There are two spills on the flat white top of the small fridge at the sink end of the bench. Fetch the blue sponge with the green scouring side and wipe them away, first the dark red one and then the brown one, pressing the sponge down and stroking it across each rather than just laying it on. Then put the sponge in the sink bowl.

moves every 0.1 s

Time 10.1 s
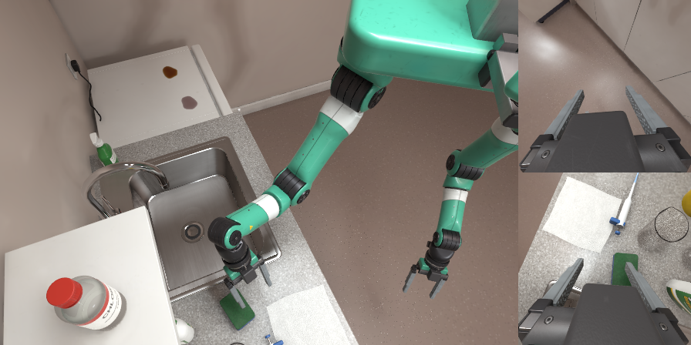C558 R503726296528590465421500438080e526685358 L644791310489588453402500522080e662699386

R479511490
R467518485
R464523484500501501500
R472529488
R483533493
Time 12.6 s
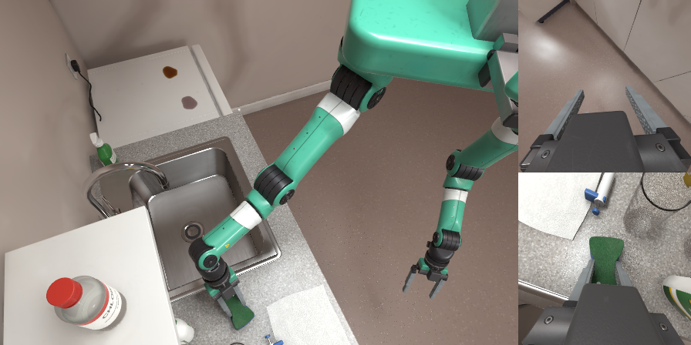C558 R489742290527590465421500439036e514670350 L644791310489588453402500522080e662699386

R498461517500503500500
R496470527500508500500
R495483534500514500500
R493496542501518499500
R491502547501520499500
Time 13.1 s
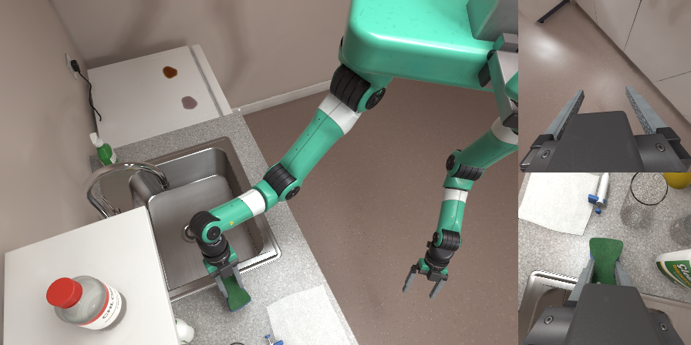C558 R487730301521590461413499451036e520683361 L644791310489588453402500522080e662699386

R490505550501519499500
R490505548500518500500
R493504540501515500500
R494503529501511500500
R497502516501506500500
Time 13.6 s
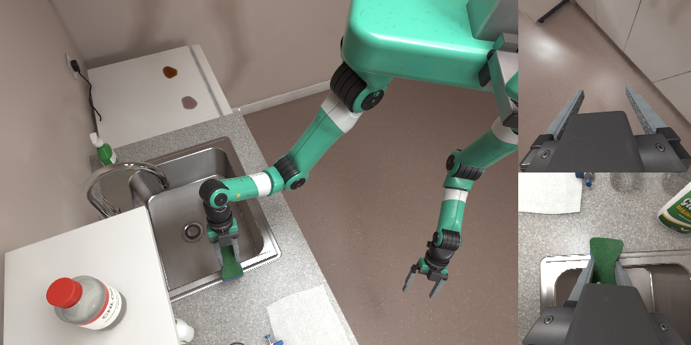C558 R483732321510590458403500476036e527691374 L644791310489588453402500522080e662699386

R498501507
hold
hold
hold
B497498500
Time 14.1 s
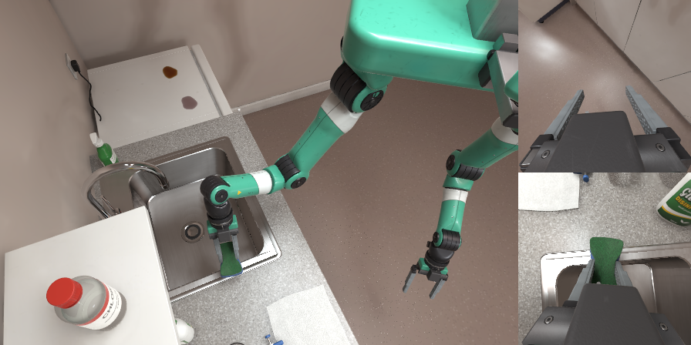C558 R482732323509590458402500478036e527692375 L644791310489588453402500522080e662699386

B492495500
B486491499
B481488499
B476484499
B470481499
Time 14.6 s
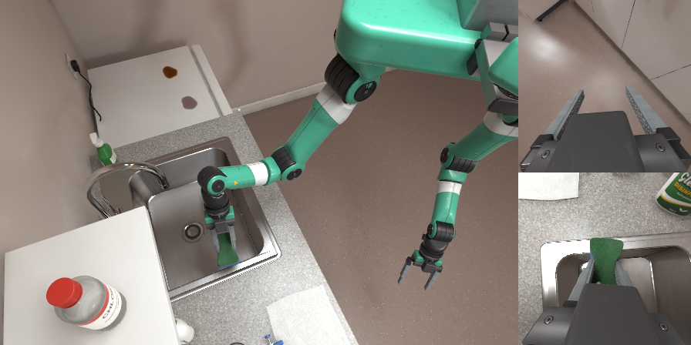C558 R479732331509590458402500478036e524692384 L641791318489588453403500522080e659699395

B465478499
B460475499
B456472498
B452469498
B449467498
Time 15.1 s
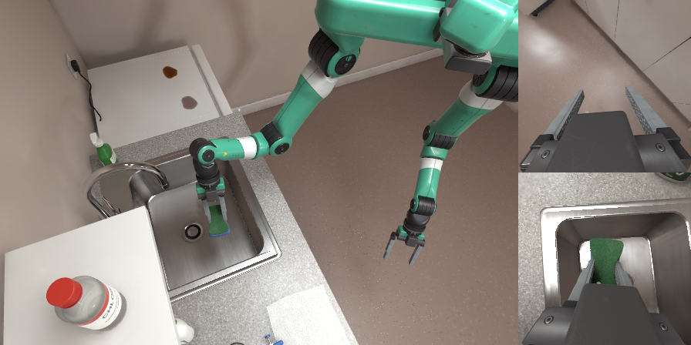C558 R470732356509590458402500479036e516692408 L632791342489588453403500523080e650699418

B445465498
B442463498
B440461498
B439460498
B438460498
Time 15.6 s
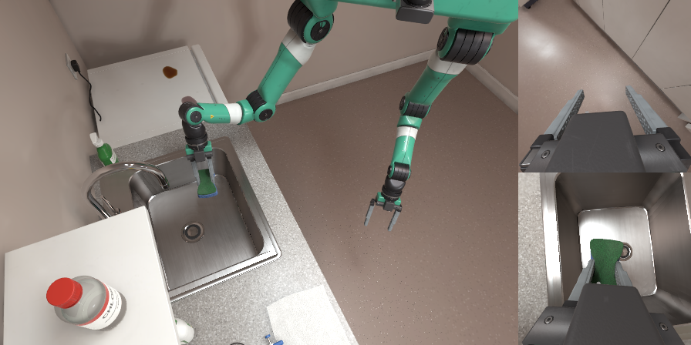C558 R458732391509590458402500479036e503692443 L620791376489588454403500524080e638699452

B437460498
B436460498
B436460498
B437460498
B439460498
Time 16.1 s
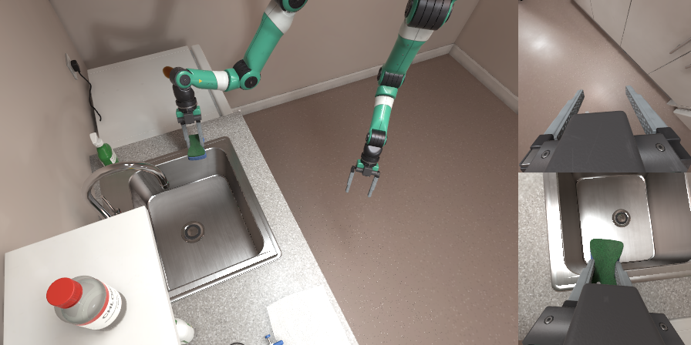C558 R445732430508590458402500480036e491692481 L607791414488588454403500524080e625699489

B441462498
B443464498
B446465498
B449467498
B452470498
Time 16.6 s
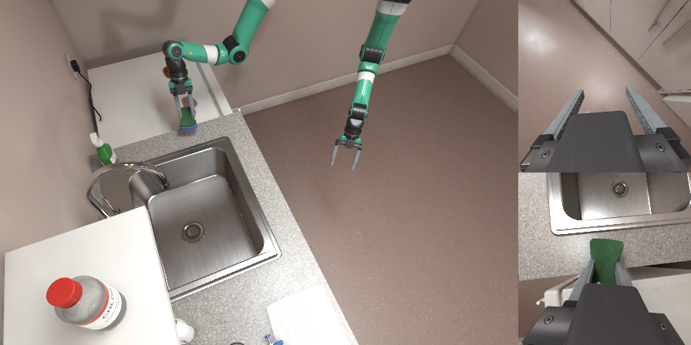C558 R433732464508590458402500481036e479692515 L594791447488588454403500525080e614699522

B456473498
B461475499
B466478499
B471481499
B477485499
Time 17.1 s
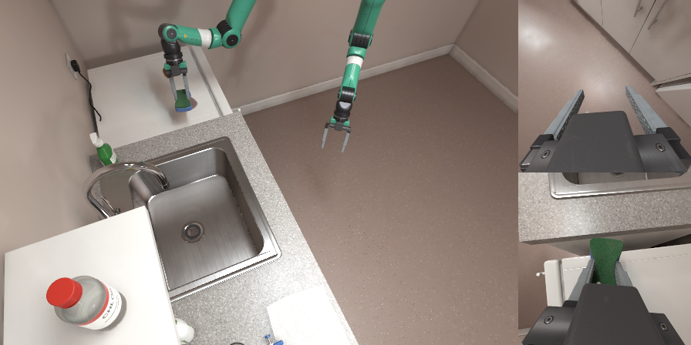C558 R426732487508590458402500481036e472692537 L587791469488588454403500525080e607699544

B482488499
B487492500
B493495500
hold
hold
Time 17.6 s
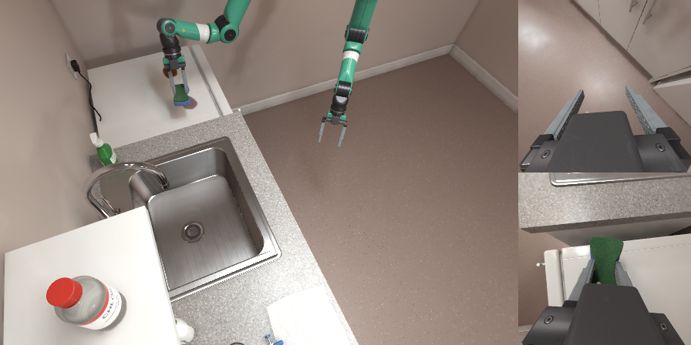C558 R423732494508590458402500481036e470692544 L585791475488588454403500526080e605699551

hold
hold
hold
hold
R493508504500503500500
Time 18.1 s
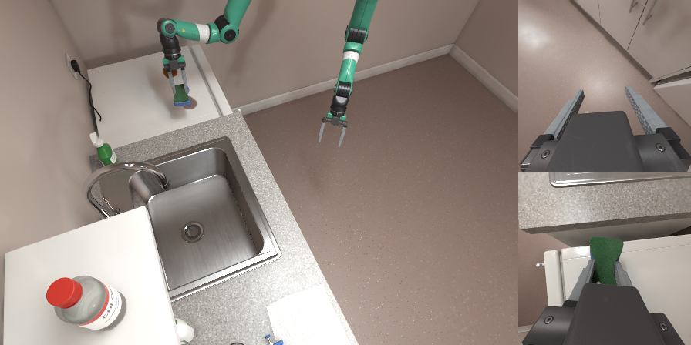C558 R423732494508590458402500481036e470692544 L585791475488588454403500526080e605699551

R485518508500506500500
R474530515500511500500
R468537518499513500500
R466539519499515500500
R469539517499515500500
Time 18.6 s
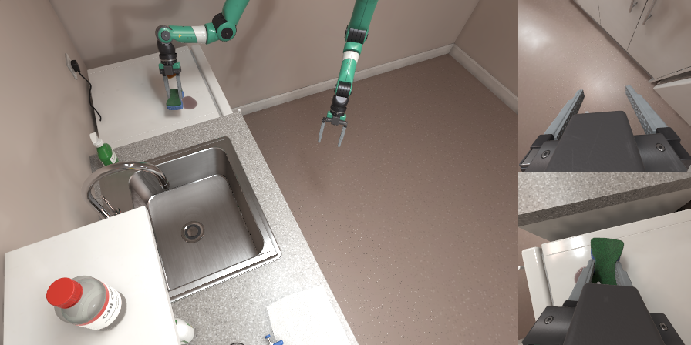C558 R413745499502590456400501496036e467691547 L585791475488588454403500526080e605699551

R477536513500511501500
R485534509
R493530504
R498525502
R509516504
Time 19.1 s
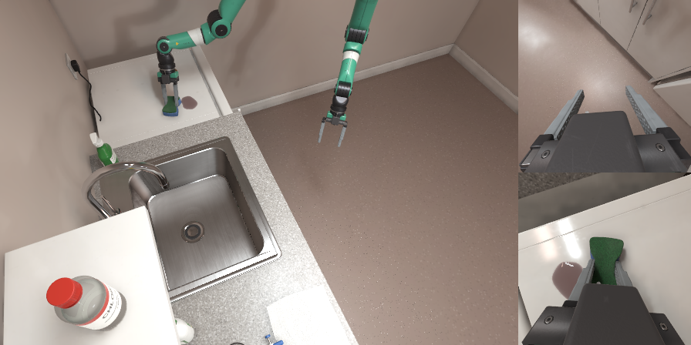C558 R406759503498590456400500506036e463688547 L585791475488588454403500526080e605699551

R521508507
R536506512
R546505515
R551504516
R552504517
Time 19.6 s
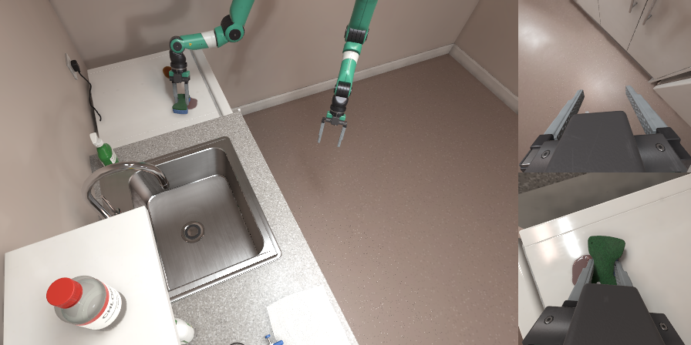C558 R419761508496590456400498506037e478697552 L584791475488588454403500526080e605699551

R551504517
R546504518
R532503522
R515503525
R494503522
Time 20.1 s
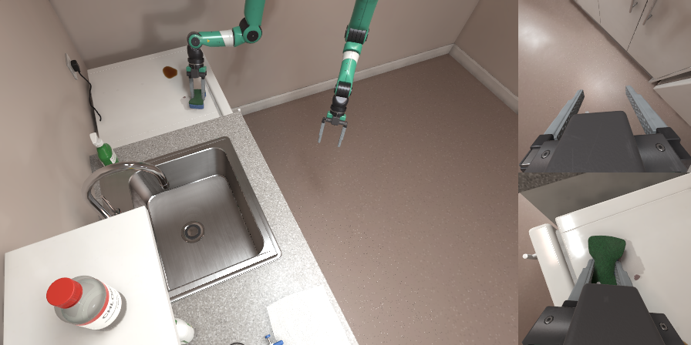C558 R434761516496589455400499506037e495701557 L585791475488588454403500526080e605699551

R478503513
R465502502
R456502493
R452501487
R452501485
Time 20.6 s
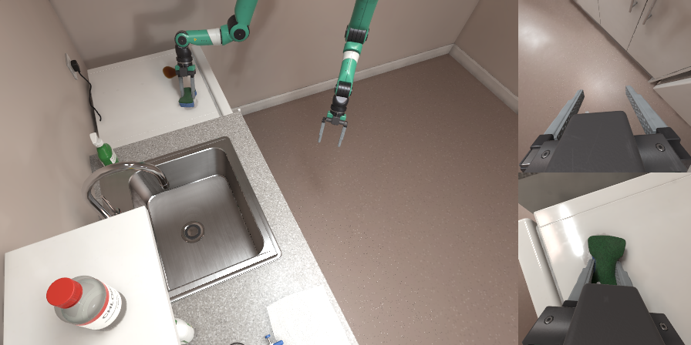C558 R420761517498590456400501506037e479697555 L585791475488588454403500526080e605699551

R459501487
R468502490
R481502494
hold
hold
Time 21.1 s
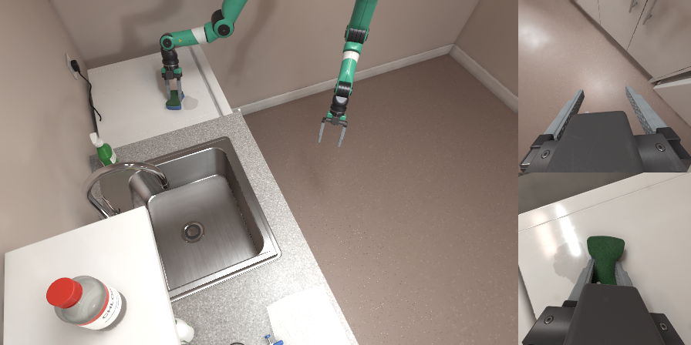C558 R408761513498590456400501506037e466691552 L585791475488588454403500526080e605699551

hold
hold
R499491500
R498481501
R493474507500503500500
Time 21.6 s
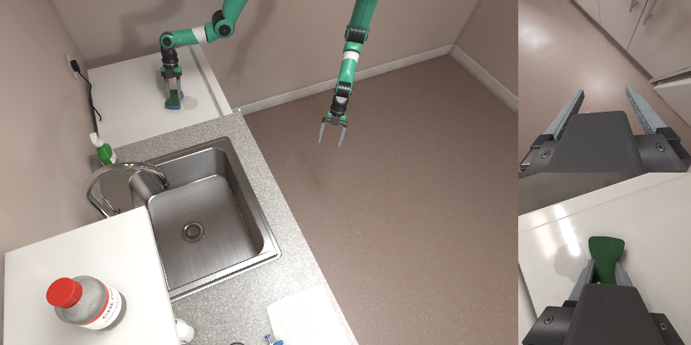C558 R407758513497590456400500506036e467691552 L585791475488588454403500526080e605700551

R488474514500507500500
R481481522500513500500
R477491527500517500500
R473498531500519500500
R471501534500520500500
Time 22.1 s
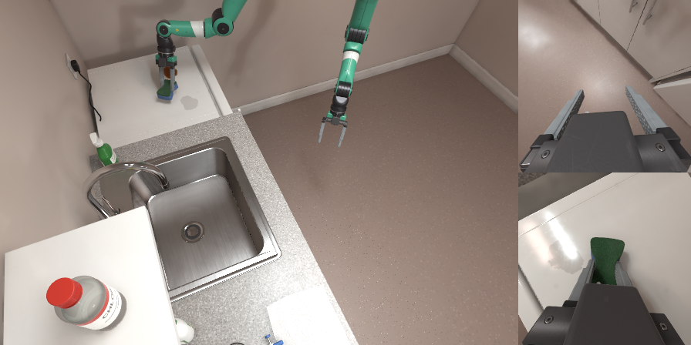C558 R399751522489590457403500525036e465691555 L585791475488588454403500526080e605699551

R471501535500520500500
R472502534500520500500
R475503530500519500500
R479505524500517500500
R485512518500512501500
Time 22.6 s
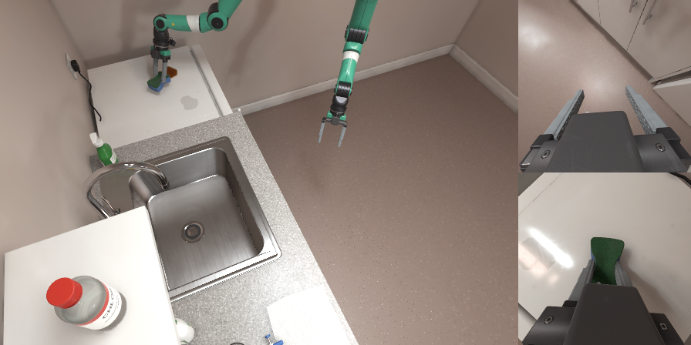C558 R387752536477590462415501553036e461688560 L585791475488588454403500526080e605699551

R489519514
R494523509
R497522506
R501515512
R505508523
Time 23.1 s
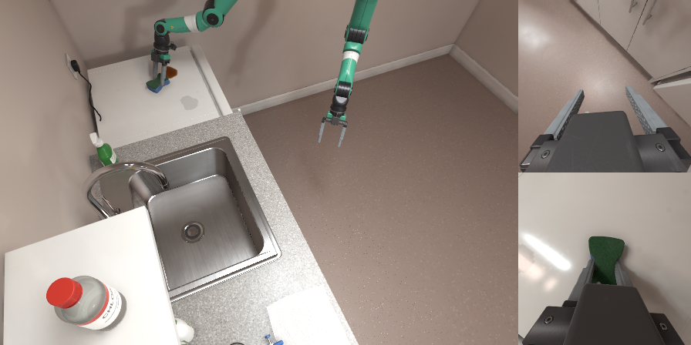C558 R384760541474589463418500557037e457685562 L585791475488588454403500526080e605699551

R508505538
R510504548
R511503553
R512503554502500499500
R512503554
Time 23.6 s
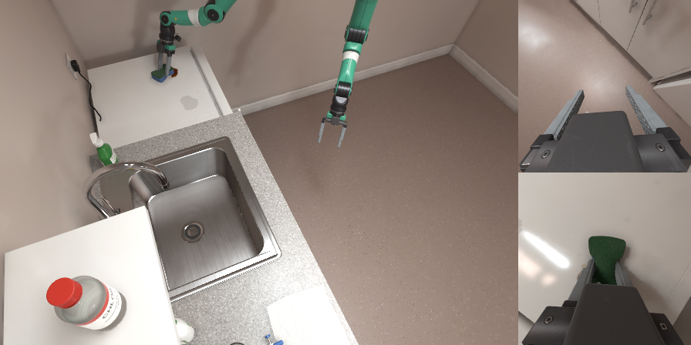C558 R387761560474589463418500557037e459686571 L585791475488588454403500526080e605699551

R512503552
R516502544501500499500
R521503533
R527503516
R530503501
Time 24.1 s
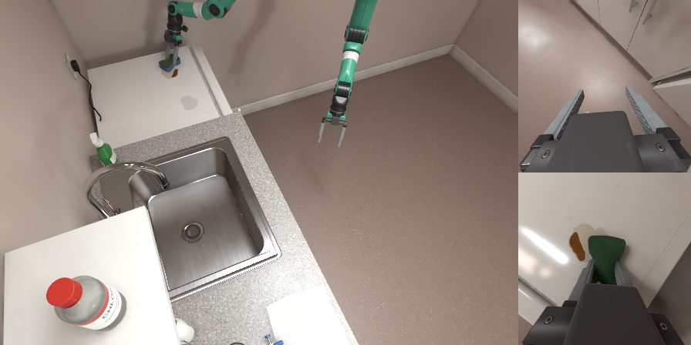C558 R394761577474589464418499558037e463687578 L584791475488588454403500526080e605699551

R524503482
R514503466
R503503453
R497503447
R494503445
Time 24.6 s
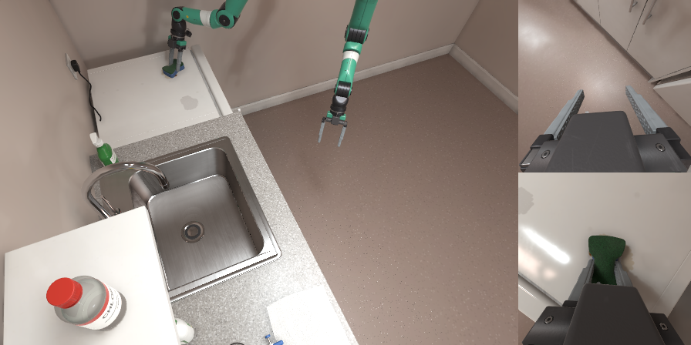C558 R398761564474590465418499558037e471693570 L585791475488588454403500526080e605699551

R493501446
R494494450
R496483457
R500466469499499500500
R505451482
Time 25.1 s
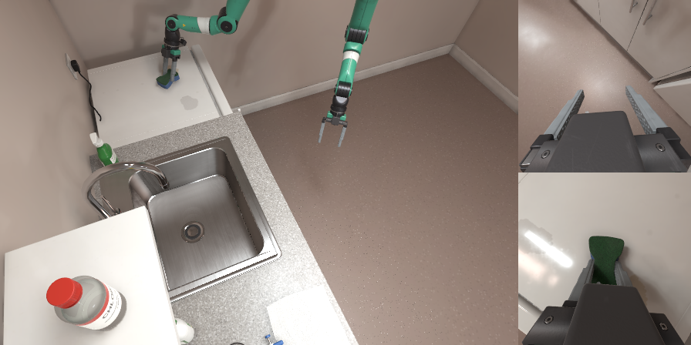C558 R396756544474590464418500557036e471694562 L585791475488588454403500526080e605700551

R511443488498497501500
R515444488498496501500
R515454488
R512466490499497500500
R507481494
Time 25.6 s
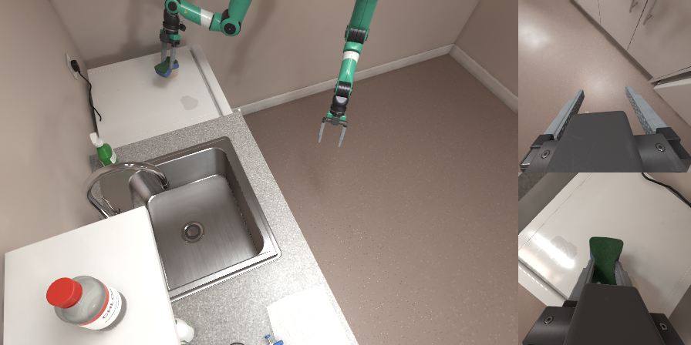C558 R401734539474589462416499555036e474695561 L585791475488588454403500526080e605699551

hold
hold
hold
B501500500
B505502503
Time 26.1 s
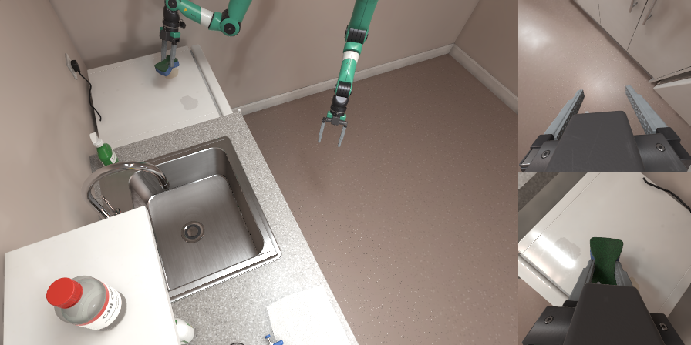C558 R402732538475589461416500554036e473695561 L585791475488588454403500526080e605699551

B514505509
B524508517
B534512523
B542515529
B550518534
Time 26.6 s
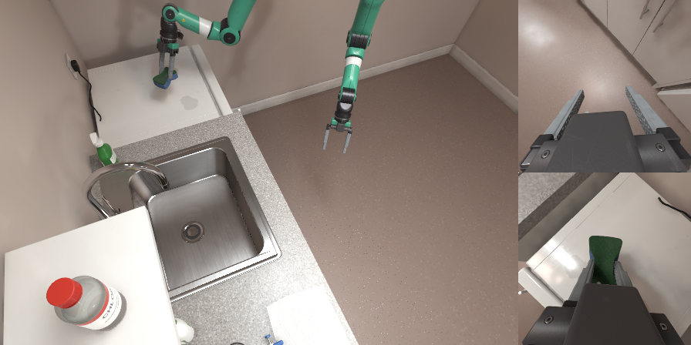C558 R404732515478589460412500548036e474695541 L591791463491588453402500519080e606699540

B556521539
B561523542
B564524544
B565524545
B564526545
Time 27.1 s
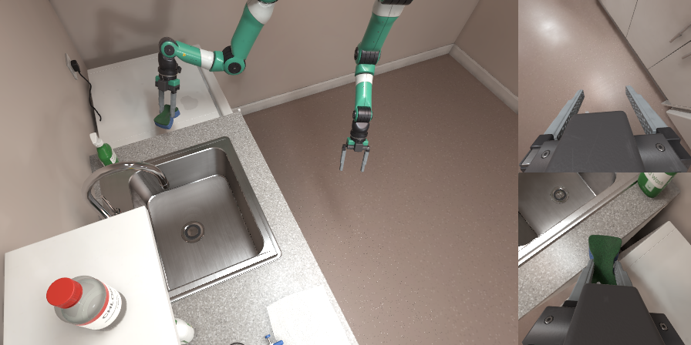C558 R415732458484589457406500534036e480695496 L607791436498588452400500504080e611699514

B562527544
B560526542
B556523539
B551519535
B543515529
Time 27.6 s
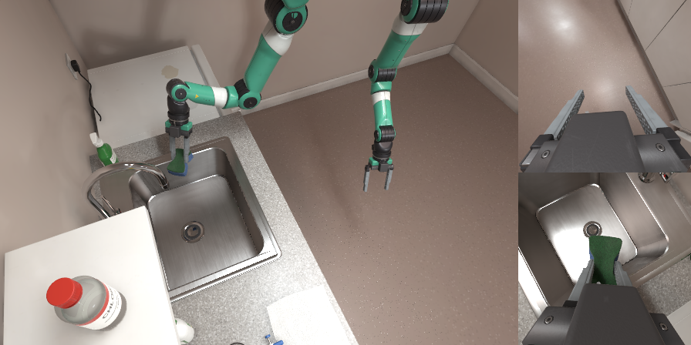C558 R435732406491589455402500520036e494695453 L629791413505588452401500489080e620699491

B535512524
B525509518
B516505511
hold
hold
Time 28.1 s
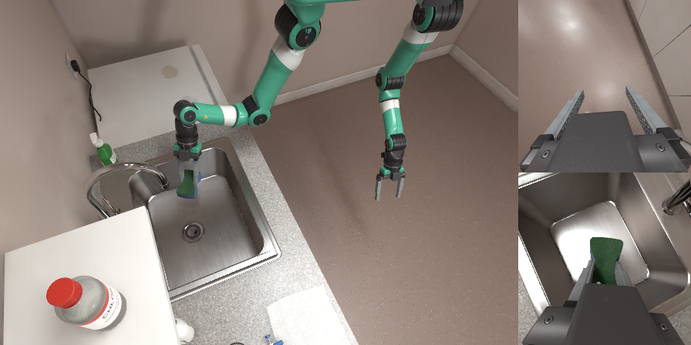C558 R445732387493589455401500514036e501695437 L638791405508588453401500484080e625699482

hold
hold
hold
hold
R501502500
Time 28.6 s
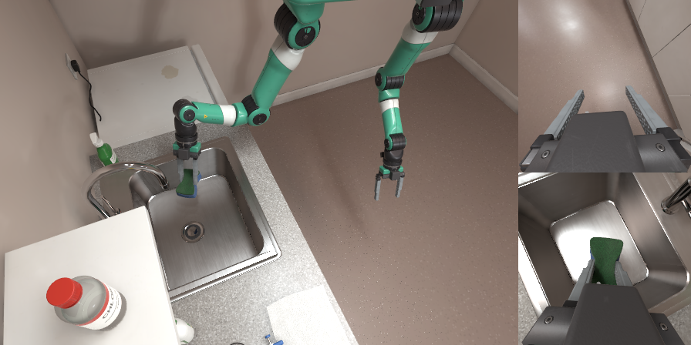C558 R444732388493589455401500514036e500695438 L637791405508588453401500484080e624699482

R504510498500499500500
R508521496500498500500
R514535494501497500500
R519545492501496500500
R520552491501495500500
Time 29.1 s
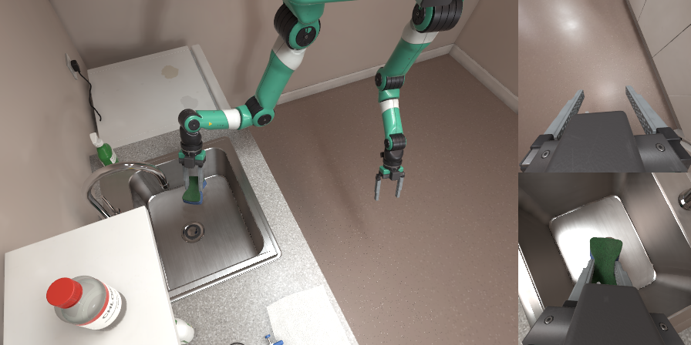C558 R448742386495589455401500511036e505697438 L637791405508588453401500484080e624699482

R519555492501495500500
R516557494
R513557495
R508557497500500500500
R503554498
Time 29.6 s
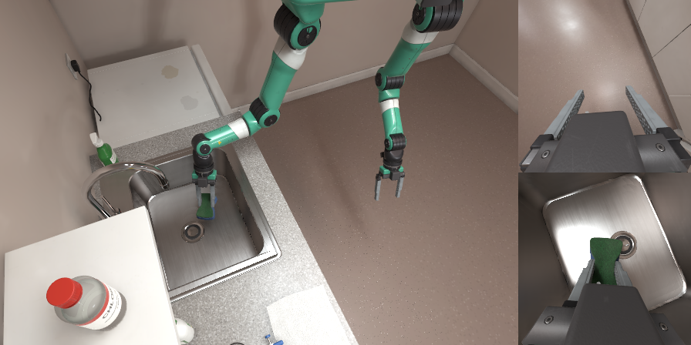C558 R455768383498590456400500506036e508698438 L637791405508588453401500484080e624699482

R500546500500500500500
R500537501
R500529501
R500523500
R499514500
